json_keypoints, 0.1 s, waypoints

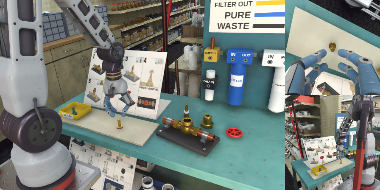R 638 -54 77, 0 1 -100, -43 90 1, 25, tips 19 -21 146, 18 20 146, -18 20 146, -18 -20 146. Camera 21 -535 514, 78 46 -43, 47 -88 -7
{"arm": {"points": [638.0, -55.4, 197.3, 648.0, -74.6, 77.2, 628.9, -33.9, 77.5], "thumb": [19.0, -20.6, 146.2], "index": [18.4, 20.4, 146.1], "middle": [-18.4, 20.5, 146.4], "ring": [-18.4, -19.8, 146.2]}}

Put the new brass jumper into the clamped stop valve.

{"arm": {"points": [637.5, -55.2, 194.2, 648.4, -76.3, 74.3, 628.6, -34.9, 74.0], "thumb": [19.0, -20.6, 145.7], "index": [18.4, 20.9, 146.2], "middle": [-18.4, 20.6, 146.4], "ring": [-18.4, -19.9, 146.2]}}
